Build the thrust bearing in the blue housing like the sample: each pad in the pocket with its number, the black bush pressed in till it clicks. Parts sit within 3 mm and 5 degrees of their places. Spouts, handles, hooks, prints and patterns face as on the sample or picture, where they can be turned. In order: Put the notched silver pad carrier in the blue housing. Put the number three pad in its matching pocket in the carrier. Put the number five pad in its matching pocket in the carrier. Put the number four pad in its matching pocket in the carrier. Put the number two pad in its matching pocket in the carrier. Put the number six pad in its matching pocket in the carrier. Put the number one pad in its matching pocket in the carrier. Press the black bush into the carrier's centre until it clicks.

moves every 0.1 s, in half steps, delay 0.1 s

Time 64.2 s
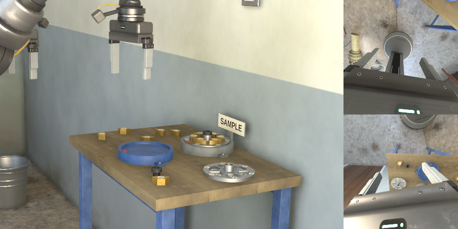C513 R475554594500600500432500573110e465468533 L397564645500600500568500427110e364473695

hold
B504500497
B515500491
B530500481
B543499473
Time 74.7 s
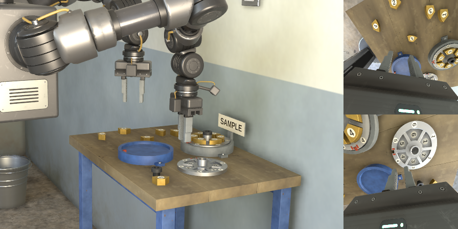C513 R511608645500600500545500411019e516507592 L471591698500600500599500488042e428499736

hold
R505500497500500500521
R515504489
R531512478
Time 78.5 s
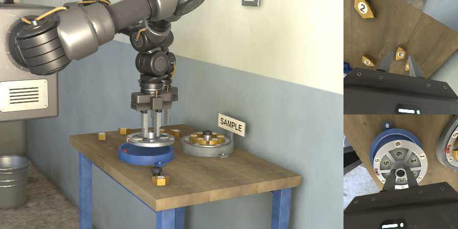C513 R485610661501600499587500549027e505503614 L494617730500600500579500561042e437524736

R490514506502486500500
R498504502
R500498500500500500500
R498496500
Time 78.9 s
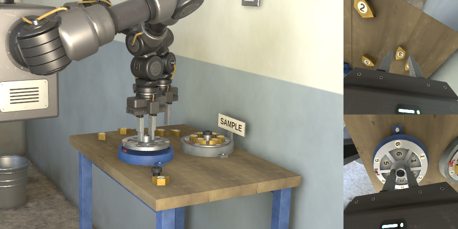C513 R483613663500600500581500558027e503505618 L494617730500600500579500561042e437524736

R498498500
R500502498
R502508498 L500500500
R500510498 L500508500
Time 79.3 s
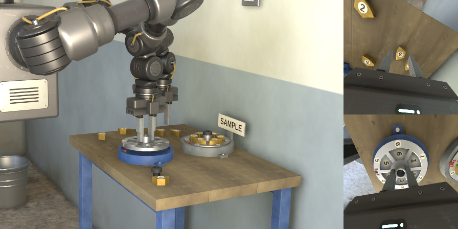C513 R483613662501600500581500558027e503505619 L494617730500600500579500561042e437524736

R500510500 L498518502
R500510500 L498522502
R498510500 L500520502
R498508500 L500516498
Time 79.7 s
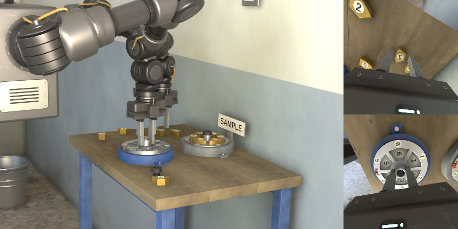C513 R483616663501600500582500558027e504507619 L494621730500600500579500561042e437526736

R500504500 L500512498
R500502500 L500506498
R498504498500500502512 L498504500500500500478
hold
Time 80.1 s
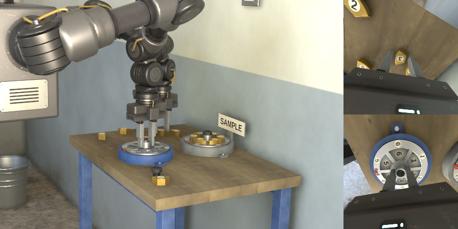C513 R483617663501600500582499558027e504509620 L494623730500600500579500561042e437528736

hold
R500502500
R500496500
R500484500 L500498500500500500493
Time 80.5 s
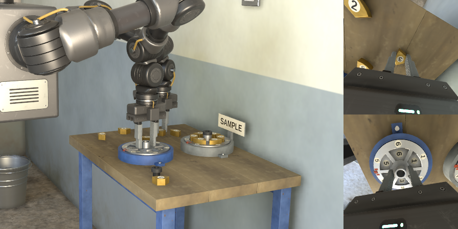C513 R483618662500600500582500558039e504509619 L493624730500600500579500561026e437528736

R500470498500502500500 L500492498500500500504
R502468490500508500500 L501478496500498500500
R503474478500520500503e502474480 L499462487500494500500
R507482457500544498500 L497448458500478500500
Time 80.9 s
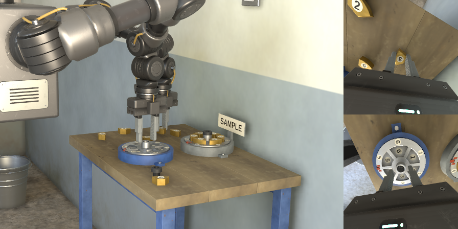C513 R483612661500600500584500554039e504506617 L494621730500600500579500562025e437527736

R513488433500568500500 L493442427500462500500
R516494418500582500500 L491448402500450500500e511468478
R517498412500588500500 L490460385500444502500e518468465
R517500412500590500500 L490472379500438502500e525468452
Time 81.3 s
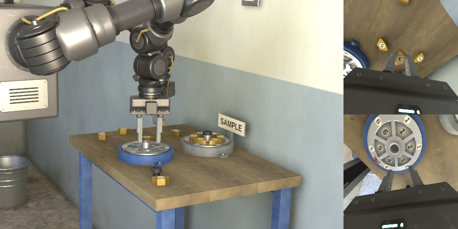C513 R486610647500600500600500507042e510503606 L492610713500600500557500582025e438521734

R518500410498592500500 L488480377500434500500e528478447
R517502412498590500500 L488486377500434500500e529482441
R515506411500592500500 L489490373500434500500e533490432
R516508409500592500500e524524407 L489496373500434500500e533490423
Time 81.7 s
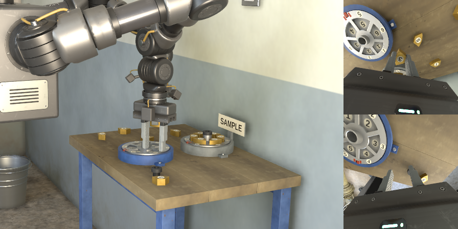C513 R490610628500600500582500443042e516504589 L490606687500600500514500599025e443515723

R517510412498590500500e521532404 L488504375498434500500e534498421
R516516416498586500500 L489514381498436500500
R515522423500580500500e509542412 L489522393500444500500
R510524443500560500500e507544430 L493526427500460500500
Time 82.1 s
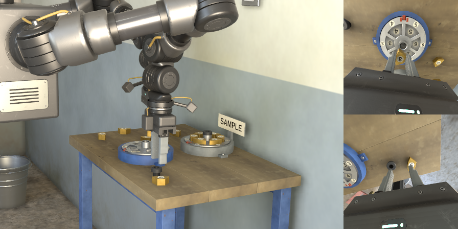C513 R493613609500600500531500405042e520509569 L488608661500600500468500595025e450516707

R506524464498536500500e507534460 L496526460498478500500
R503514486498516500500 L499516487498492500500
R500504500 L498506500
hold
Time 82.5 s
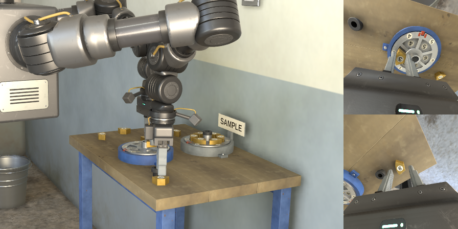C513 R495617603500600500507500400042e521517558 L487612653500600500454500589025e453521699

hold
hold
hold
L500508502
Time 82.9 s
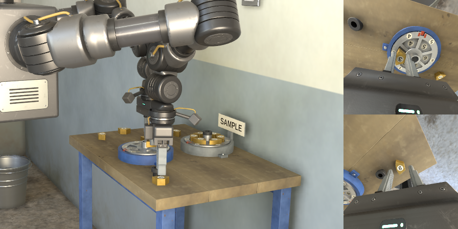C513 R495617603500600499507500400042e521516559 L487612653500600500454500589025e453521699

L500516502
L500520500
L498516500
L498512500
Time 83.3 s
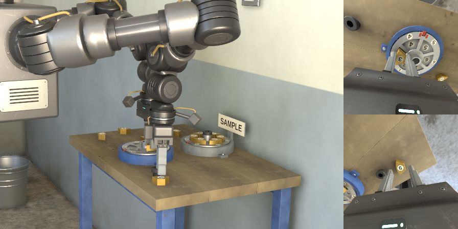C513 R495617603500600499507499400042e521516559 L487616653500600500454500589025e454523699

L500508502
L500504500
L500502500500500500510
L500502500500500500506
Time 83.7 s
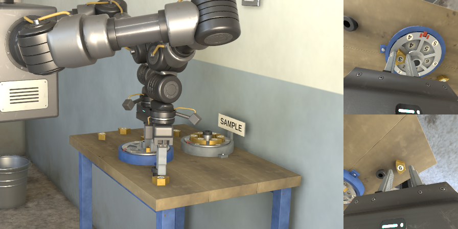C513 R495617603500600499507499400042e521516559 L487617653500600500454500589025e454525699

hold
hold
L500496500
R500496502 L500482500
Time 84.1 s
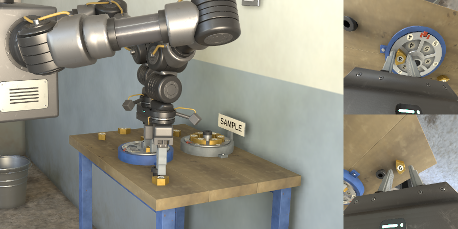C513 R495617603500600499507499400042e521516559 L487618653500600500454500589031e454525699

R499492504 L498468502500498500500
R496484518 L489466512500492500500
R494478538500502500500 L480468528500482500510e486468534
R491474572 L461476559500464500500e477460556
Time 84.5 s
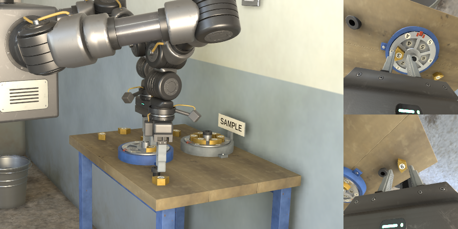C513 R494615605500600500507500400042e521515560 L486612655500600500451500587031e453522701

R488474600500504500500 L440484585500446500500e465466586
R486478622500504498500 L429490601500436500500e453482611
R484484630500504500500 L423496608500432502500e447500613
R482488629500504500500 L425500609500432502500e438488605
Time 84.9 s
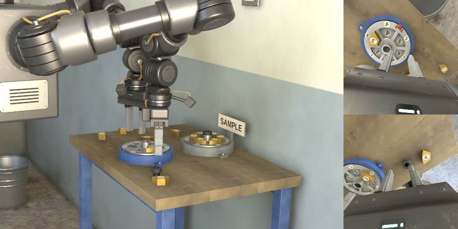C513 R492610627500600499505499400042e519510580 L473608673501600500421500561041e446515718

R484492628502506500500 L426504607500432500500e432484596
R484496630 L424508604500432500500e423494598
R484498630500504500500 L424514602500434502500e420510593
R483502633500506500500 L429524601500436502500e421522583
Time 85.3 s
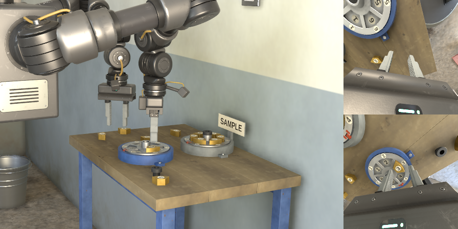C513 R488609655500600500501500400042e513509604 L457610695501600500401501515041e431513740

R486504632 L438530589500442502500e425526572
R486508632502504498500 L456532562500460500500
R486514630502504498500 L477528532502478500500
R488522622502506498500 L492518510
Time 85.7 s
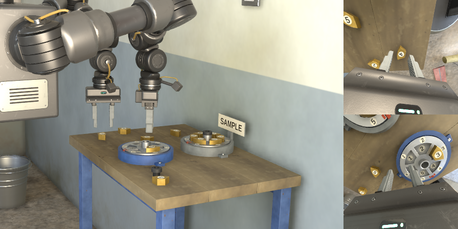C513 R485610683500600499498499400042e500513627 L445616711501600499402500479041e415519756

R491528609
R493532578
R497530542500502498500 L500498500
R503520515
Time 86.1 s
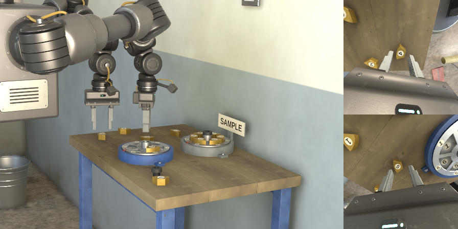C513 R482616703500600499495499400042e483522645 L445617712500600500403500477041e415520756

hold
hold
hold
R500512500
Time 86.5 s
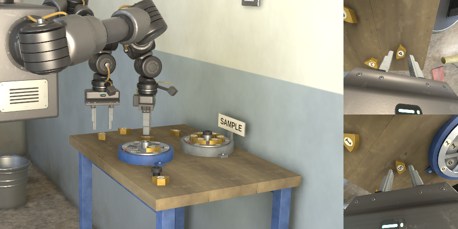C513 R483618704500600500495500400042e481525647 L445617712500600500403500478041e415520756

R500522500
R500526500
R502522500
R500516500
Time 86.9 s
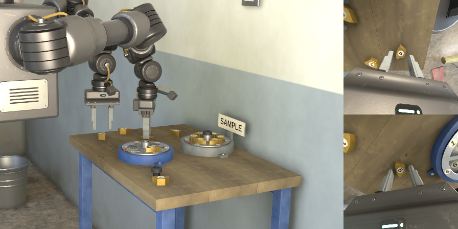C513 R483622704500600499495499400042e481527647 L445617712500600500403500478041e415520756

R500510500502500500478
hold
R500502498
hold
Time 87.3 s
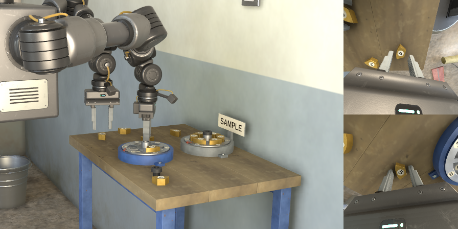C513 R483624705500600500495500400034e481529647 L445617712500600500403500478041e415520756

hold
hold
R500496500
R500484498500498500493
R497468493500492500504
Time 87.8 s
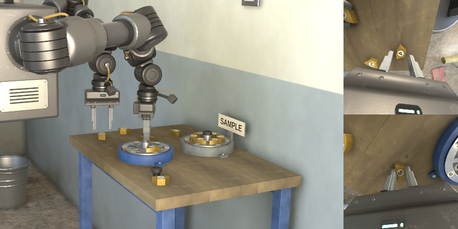C513 R483623704500600500495500400025e481529647 L445617712500600500403500478041e415520756

R492454472500470500500e528460475
R487446448500444500500e541440460
R484454431500426500500
R482466424498418502500
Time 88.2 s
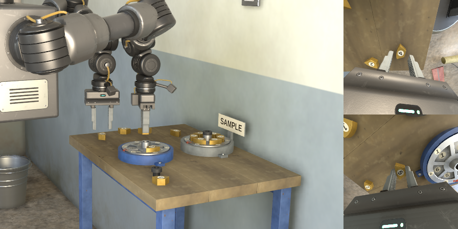C513 R481614697501600501523500403025e487521642 L445617712500600500403500478041e415520756

R481478420498414502500
R480484422500414502500
R480492422500414500500
R482496422500416500500
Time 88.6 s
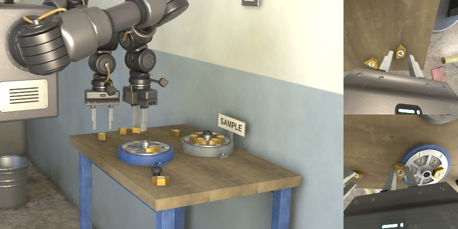C513 R477610681500600500576500435025e495509631 L445617712500600500403500478041e415520756

R481502426498420500500
R484508433498428502500e512478474
R488512450500446502500
R492514470500468500500
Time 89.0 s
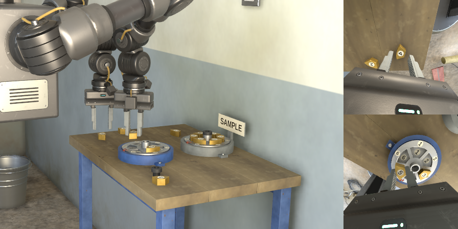C513 R473611666500600500599500486025e498504624 L445617712500600500403500478041e415520756

R497510487500486500500
hold
hold
hold
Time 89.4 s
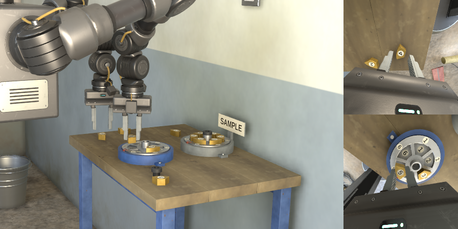C513 R473612663500600500600500496025e499504623 L445617712500600500403500478041e415520756

R500508500 L500508500
R500518500 L500518500
R500520500 L500522500
R500516500 L500522500
R500510498 L498518498
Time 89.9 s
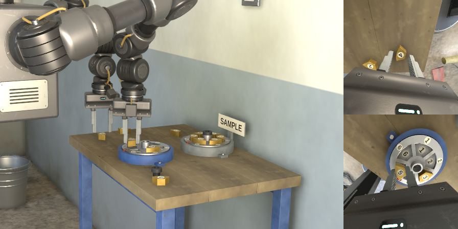C513 R473616663500600500600500495025e500506624 L445620712500600500403500478041e415523756

R498506498 L498512498
R500504500 L500508500
R500504500500500500510 L500504500500500500479
R500502500500500500506 L500502500
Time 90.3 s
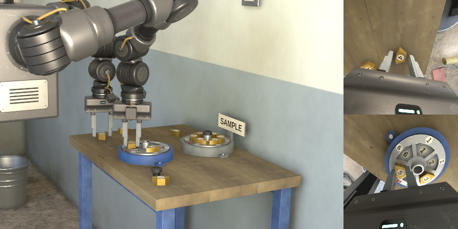C513 R473617663500600500600500495025e500508624 L445623712500600500403500478041e416525756

hold
hold
hold
L500500500500500500493
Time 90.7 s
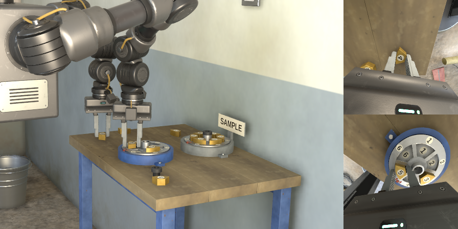C513 R473618663500600500600500495031e500508624 L445624712500600500403500478026e416526756

R500496500 L500498500500500500504
R500484500 L500484498500502500500
R500472498 L504466491500510500500
R503466488500506500500 L517450469500536500500
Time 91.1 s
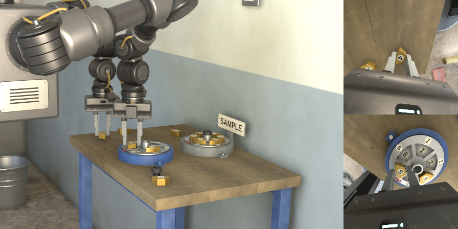C513 R473616663500600500600500495031e500507624 L445622712500600500402500479025e416525756

R507468475500516500510 L530444445500562500500e542450456
R520474447500536500500 L540452427500580500500e556454443
R532482417500556500500e536480430 L544464422500588500500e559466437
R539490398500570500500e544486411 L544476422500590500500e559478435
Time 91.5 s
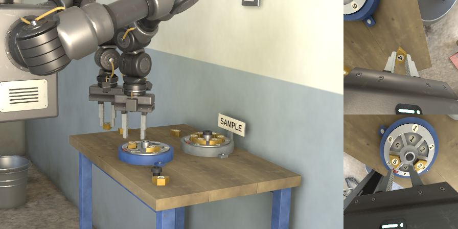C513 R475609655500600500597500477041e503502618 L452611700500600500403500526026e423516749

R538494390500576500500e546492402 L542482421500590500500e556482432
R541500386498578500500e543500395 L542486421500590500500e552484430
R541504386498578500500 L543488423500590500500e548486429
R541510388500578500500e541530376 L543492423498590500500e542488427
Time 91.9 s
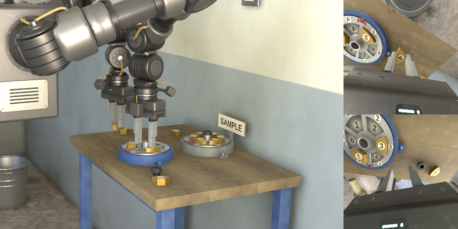C513 R484609632500600500570500429041e512500597 L461608684500600501440499580026e436512734

R540514390500578500500e537542367 L544496422498590500500e541490425
R537524396500572500500e529556369 L541500423500590500500e540496421
R532530409498562500500e518554389 L541502423500590500500e534494419
R521532441498540500500e510552424 L540510427498586500500e532500421
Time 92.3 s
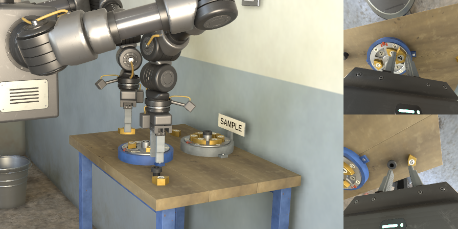C513 R492613609500600501523501403041e520508569 L470607667499600501502499600026e445510717

R510528472498522500500e507546459 L537516434498580498500e526500426
R504516491e505528485 L524520454498558498500
L514520472498536500500
L506514489500516500500
